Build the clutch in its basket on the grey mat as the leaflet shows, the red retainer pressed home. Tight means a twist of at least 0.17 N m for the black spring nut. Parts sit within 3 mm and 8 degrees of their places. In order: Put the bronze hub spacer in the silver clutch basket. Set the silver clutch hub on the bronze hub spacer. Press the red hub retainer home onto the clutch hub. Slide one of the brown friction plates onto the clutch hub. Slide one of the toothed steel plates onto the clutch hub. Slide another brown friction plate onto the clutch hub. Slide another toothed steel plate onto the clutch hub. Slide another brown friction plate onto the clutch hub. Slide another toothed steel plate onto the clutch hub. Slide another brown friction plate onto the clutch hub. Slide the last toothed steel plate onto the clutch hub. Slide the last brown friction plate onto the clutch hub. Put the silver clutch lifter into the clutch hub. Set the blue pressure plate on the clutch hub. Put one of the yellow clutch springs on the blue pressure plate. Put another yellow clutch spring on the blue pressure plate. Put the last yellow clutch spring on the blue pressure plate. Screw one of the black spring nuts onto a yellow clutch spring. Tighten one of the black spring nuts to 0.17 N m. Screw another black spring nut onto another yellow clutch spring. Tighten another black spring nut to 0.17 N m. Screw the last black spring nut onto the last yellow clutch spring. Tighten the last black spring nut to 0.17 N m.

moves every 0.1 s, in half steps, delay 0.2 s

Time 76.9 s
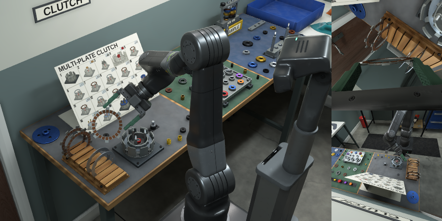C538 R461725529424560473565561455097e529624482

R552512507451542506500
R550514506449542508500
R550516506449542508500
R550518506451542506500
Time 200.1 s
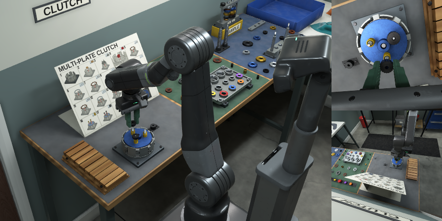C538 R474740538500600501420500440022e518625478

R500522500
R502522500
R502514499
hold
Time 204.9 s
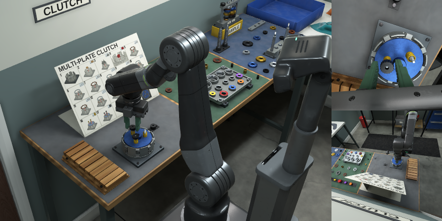C538 R474746538500600500599500488030e515627481

R500498500500382500500
R500500500500382500500
R502500499500384500500
R502500499500384500500
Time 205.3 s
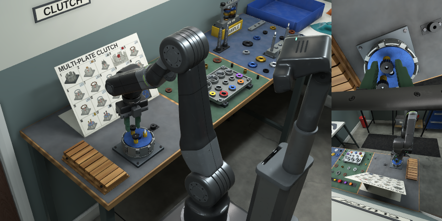C538 R473746538500600500571500570030e515627481

R500498498500382500500
R500498500500382500500
R500500500500382500500
R502500499500382500500
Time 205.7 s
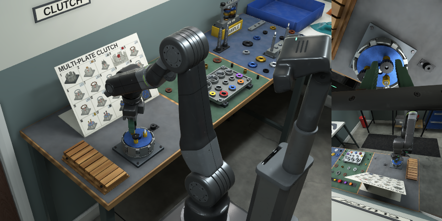C538 R473746538500600500489500599030e515627481

R502498499500384500500
R500498498500384502500
R500500498500382502500
R502500500502382500500
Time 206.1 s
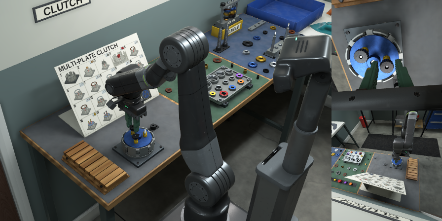C538 R473746538500600499416500554030e515627481

R502498500502384500469
R500498498500384500500
R500500498500390500500
R500500498500432500500
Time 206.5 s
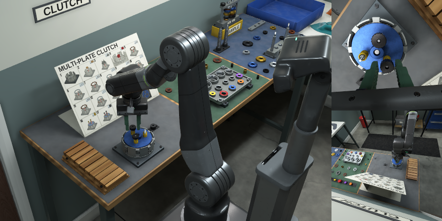C538 R474746538500600500405500467030e515627481

R502500500500478500500
hold
R502500500500500500500
hold
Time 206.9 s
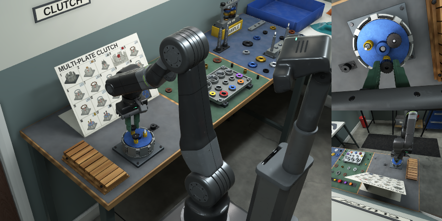C538 R473746538500600500420500441023e515627481

hold
R500500498500550500500
R500500498500600500500
R502500499500616500500
R502500499500616500500
R502500500500616500500
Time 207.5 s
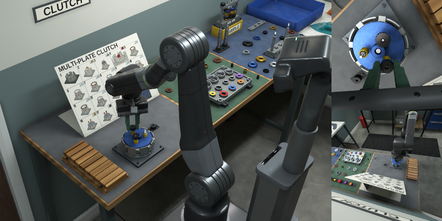C538 R473746538500600500400500496023e515627481

R502500500500618500500
R500500498500618500500
R500500498500618500500
R500500500500618500500
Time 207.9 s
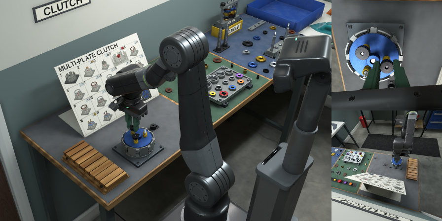C538 R473746538500600500435500576023e515627481

R502500500500618500500
R502500500500616500500
R502500500500616500500
R500500498500618500500
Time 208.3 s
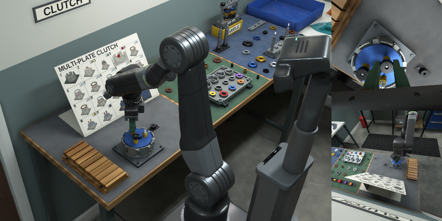C538 R473746538500600500519500598023e515627481

R500500498500618500500
R502500500500618500500
R502500500500618500500
R502500500500616500500
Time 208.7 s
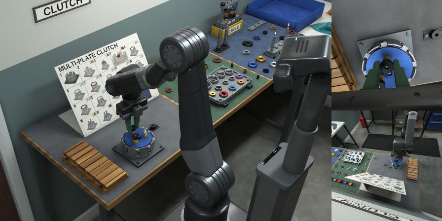C538 R473746538500600500589500546023e515627481

R502500500500616500500
R500500498500618500500
R500500498500618500500
R502500500500618500500
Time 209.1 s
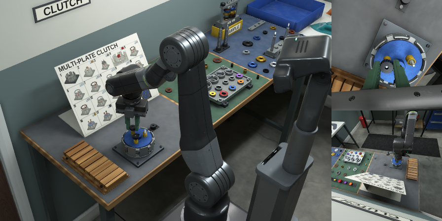C538 R473746538500600500591500460023e515627481

R502500500500618500500
R502500500500618500500
R502500499500616500500
R500500498500616500500
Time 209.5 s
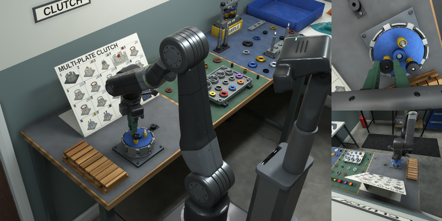C538 R473746538500600500525500403023e515627481

R500500498500610500510
R502500499500568500508
R502500500500522500500
R502500500500504500500
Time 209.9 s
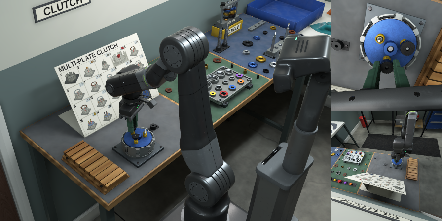C538 R473746538500600500454500411023e515627481

hold
hold
R500498498500490500500
R500498498500450500500
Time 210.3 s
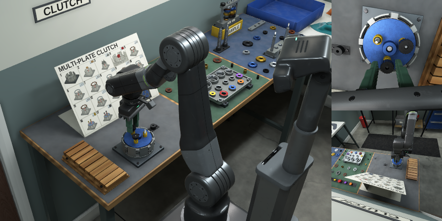C538 R474746538500600500452500412031e515627481

R500500498500406500500
R500500498500386500500
R500498498500384500500
R500498500500384500500
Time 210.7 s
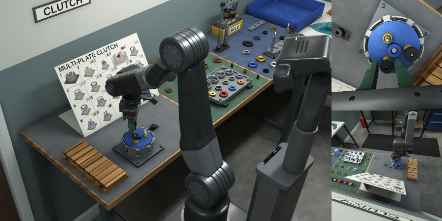C538 R473746538500600500510500401031e515627481

R502500500500382500500
R502500499500382500500
R500498498500382500500
R500498500500382500500
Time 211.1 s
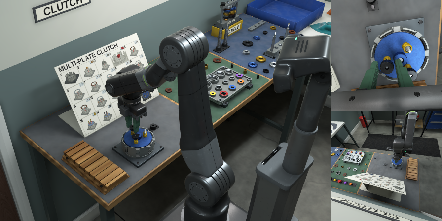C538 R474746538500600500584500446031e515627481

R502500500500384500500
R502500499500384500500
R500500498500382500500
R500498498500382500500
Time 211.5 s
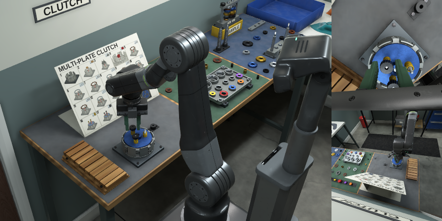C538 R474746538500600500595500532031e515627481

R500498498500384500500
R502498500500384500500
R502500500500382500500
R500500498500382500500
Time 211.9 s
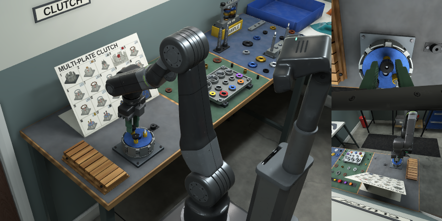C538 R474746538500600500534500594031e515627481

R500500498500382500500
R500498498502382500500
R502498500502384500500
R502500500500384500500
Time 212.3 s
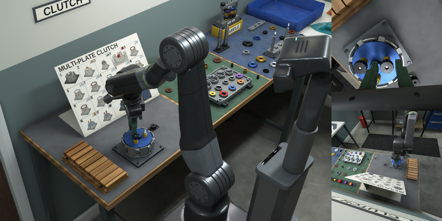C538 R473746538500600500447500585031e515627481

R500500500500382500500
R500500498500382500500
R500498498500384500469
R500498498500384500500
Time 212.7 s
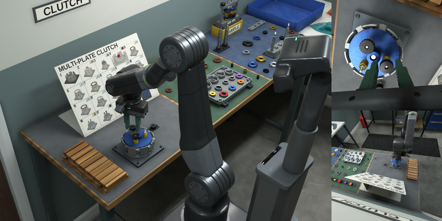C538 R473746538500600500401500511031e515627481

R502500499500390500500
R502500499500432500500
R500498500500478500500
hold
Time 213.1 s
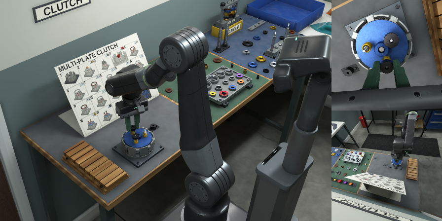C538 R473746538500600500419500442023e515627481

hold
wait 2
R502498500500550500500
R502500500500600500500
R500500500502616500500
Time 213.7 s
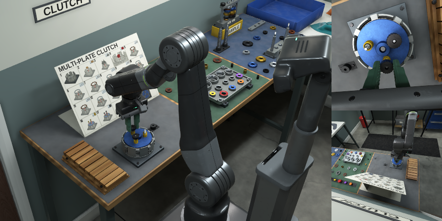C538 R473746538500600500411500454023e514627481

R500500498502616500500
R502500500500616500500
R502500500500618500500
R502500499500618500500
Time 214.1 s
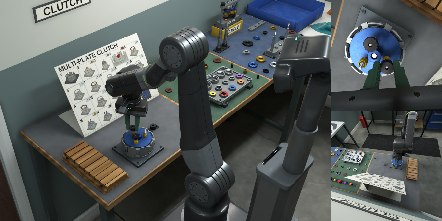C538 R473746538500600500408500540023e515627481

R502500499500618500500
R500500500500618500500
R502500500500616500500
R502498499500616500500
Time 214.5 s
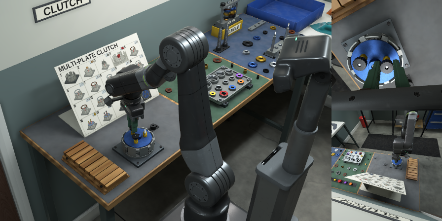C538 R473746538500600500475500597023e515627481

R502500499500618500500
R502500499500618500500
R502500499500618500500
R502500499500618500500
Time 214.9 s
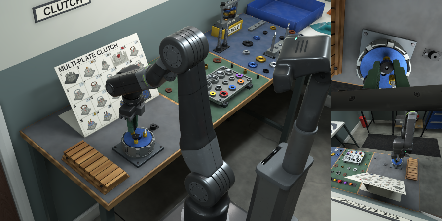C538 R473746538500600500560500580023e515627481

R502500499500616500500
R502500499500616500500
R500500498500618500500
R500500498500618500500
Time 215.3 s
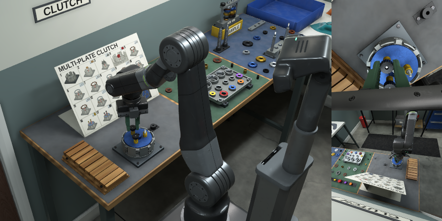C538 R473746538500600500600500504023e515627481

R500500498500618500500
R502500499500618500500
R502500499500616500500
R500500498500616500500
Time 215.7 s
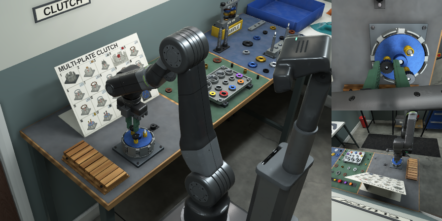C538 R474746538500600500565500424023e515627481

R500498498500618500500
R500498498500618500500
R500500500500610500510
R500498500500568500508
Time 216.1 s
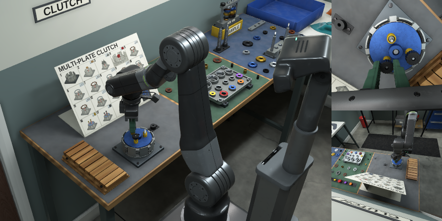C538 R474746538500600500481500402023e515627481

hold
hold
R500498498500500500500
R502500499
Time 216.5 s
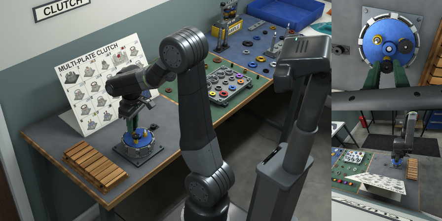C538 R473746538500600500452500412031e515627481

R502500499500492500500
R502500500500450500500
R500500500500406500500
R500498498500386500500
R500498498500382500500
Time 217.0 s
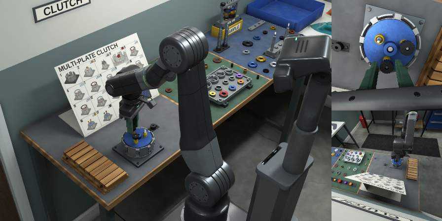C538 R474746538500600500477500403031e514627481

R502500499500384500500
R502500500500384500500
R500498500500382500500
R500498498500382500500
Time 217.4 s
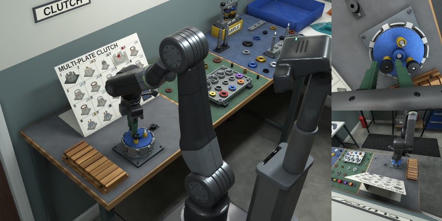C538 R474746538500600500561500421031e515627481

R500500498500382500500
R502500499500384500500
R502498499500384500500
R500498498500382500500
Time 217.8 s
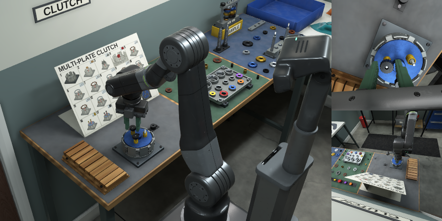C538 R473746538500600500600500499031e515627481

R500500500500382500500
R500500500500382500500
R502498499500384500500
R502498499500384500500
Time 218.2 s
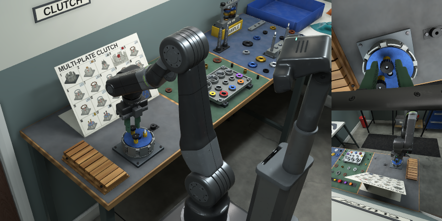C538 R473746538500600500563500578031e515627481

R500500500500382500500
R500500500502382500500
R500500498502382500500
R502498499500384500500
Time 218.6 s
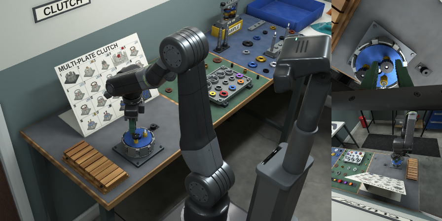C538 R473746538500600499478500598031e515627481

R502498499500384500500
R500500500500382500500
R500500498500382500500
R500500498502384500469
